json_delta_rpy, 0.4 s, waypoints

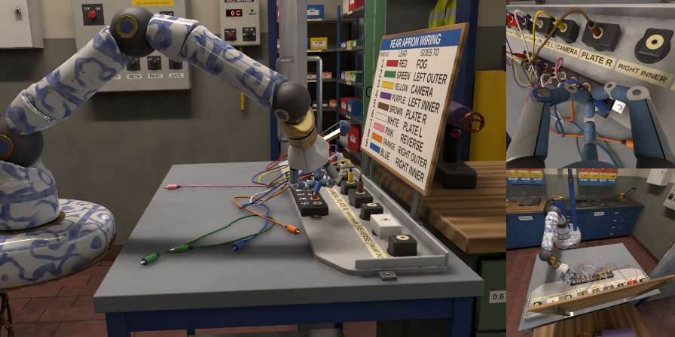R 690 50 929, 31 55 -78, -15 -78 -61, 7, tips 0 -11 132, 12 4 134, -11 4 133. Base. Camera 512 -970 1203, 3 97 -22, 100 -4 -3

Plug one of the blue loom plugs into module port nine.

{"arm": {"position": {"x": 22.5, "y": 18.7, "z": 21.7}, "rotation": {"roll": 16.0, "pitch": -9.2, "yaw": -1.3}, "grip": 0.00, "thumb": {"thumb_x": 0.0, "thumb_y": 1.0, "thumb_z": -0.5}, "index": {"index_x": -7.0, "index_y": -1.0, "index_z": -3.0}, "middle": {"middle_x": 6.0, "middle_y": -1.1, "middle_z": -3.3}}, "base": {"forward": 0.0, "left": 0.1, "turn_left": 0.0}}
